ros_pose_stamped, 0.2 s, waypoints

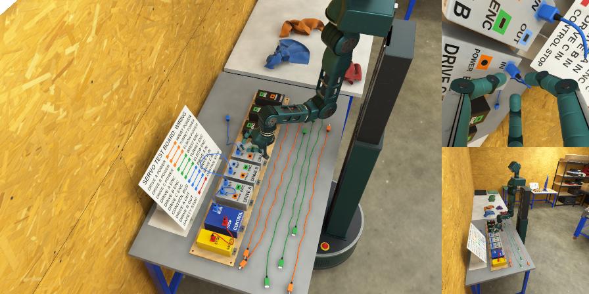R 375 185 133, 64 3 -77, 77 -1 64, 31, tips 0 -24 153, 21 12 152, -20 12 152. Base. Camera 43 1266 1556, 24 -58 -78, -94 -32 -5
pose: {position: {x: 0.3749, y: 0.1852, z: 0.1328}, orientation: {x: 0.663, y: 0.666, z: 0.250, w: 0.232}}
gripper: {position: 0.0309}
thumb: {thumb_x: 0.0000, thumb_y: -0.0237, thumb_z: 0.1525}
index: {index_x: 0.0208, index_y: 0.0120, index_z: 0.1523}
middle: {middle_x: -0.0204, middle_y: 0.0118, middle_z: 0.1520}
base: {forward: 0.0000, left: 0.0000, turn_left: 0.000}

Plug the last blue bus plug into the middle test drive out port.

pose: {position: {x: 0.3717, y: 0.1684, z: 0.1420}, orientation: {x: 0.624, y: 0.694, z: 0.256, w: 0.253}}
gripper: {position: 0.0313}
thumb: {thumb_x: 0.0000, thumb_y: -0.0240, thumb_z: 0.1526}
index: {index_x: 0.0204, index_y: 0.0121, index_z: 0.1518}
middle: {middle_x: -0.0200, middle_y: 0.0114, middle_z: 0.1514}
